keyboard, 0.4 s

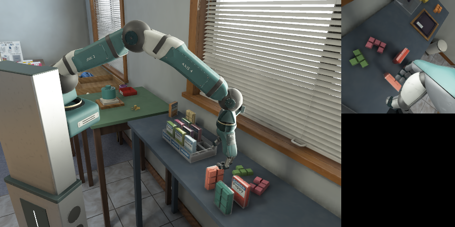R 183 497 773, -29 78 55, 32 62 -71, 50, tips 15 14 124, 21 79 125, 4 79 125. Base. Camera 643, 1 39 92, 100 -2 0

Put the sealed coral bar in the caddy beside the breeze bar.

> d2 f6 s4 e1 j1
